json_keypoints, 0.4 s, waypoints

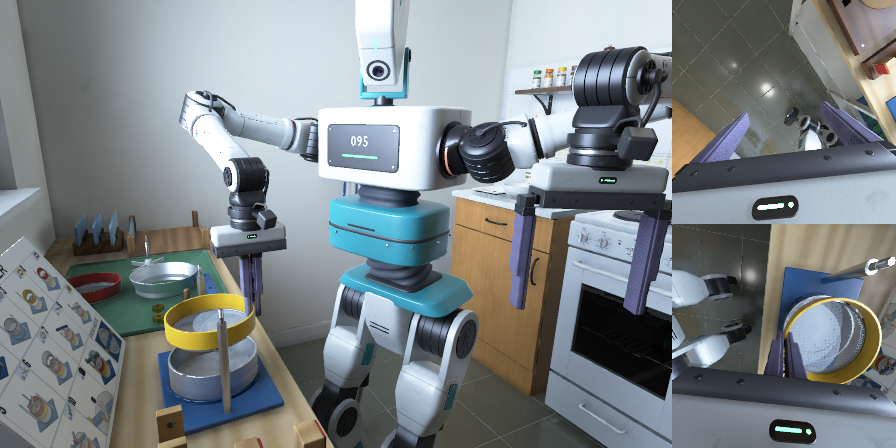R 411 -33 135, -1 0 -100, 94 -34 -1, 3. L 271 470 274, 0 0 -100, 64 -77 0, 128. Base. Camera 812 584 484, -69 -68 -24, -70 71 1
{"right": {"points": [411.8, -34.0, 254.7, 400.1, -29.5, 134.8, 422.1, -37.4, 134.6]}, "left": {"points": [270.0, 469.9, 393.7, 318.1, 413.2, 273.9, 222.9, 526.5, 273.5]}, "base": [0.0, 0.0, 0.000]}

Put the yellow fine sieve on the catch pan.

{"right": {"points": [411.6, -33.2, 226.7, 402.0, -29.2, 106.8, 421.3, -36.1, 106.7]}, "left": {"points": [269.9, 470.0, 393.7, 318.0, 413.2, 273.9, 222.8, 526.5, 273.4]}}
